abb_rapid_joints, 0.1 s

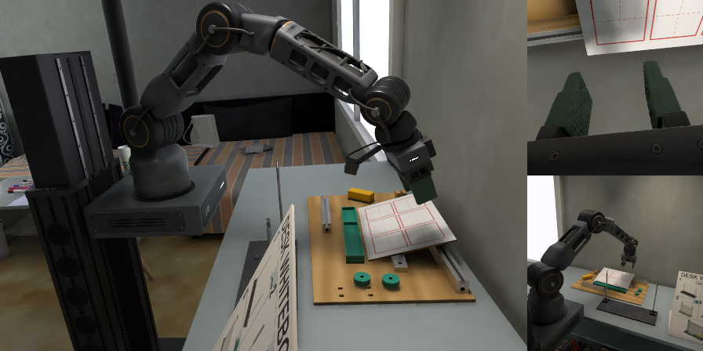R joints 20 44 78 18 41 -39, 640 -174 150, 36 9 -93, -13 99 5, 50. Torso joints 526. Base. Camera 444 -902 446, -13 94 -33, 99 11 -9
MoveAbsJ [20.4,43.7,78.3,18.5,41.2,-39.3], vmax, fine, tool0;
g_MoveTo 50.4;
Set_torso [526.4];
Set_base [0.0,0.0,0.0];

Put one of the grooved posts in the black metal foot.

MoveAbsJ [18.1,47.9,76.4,20.2,33.8,-35.1], vmax, fine, tool0;
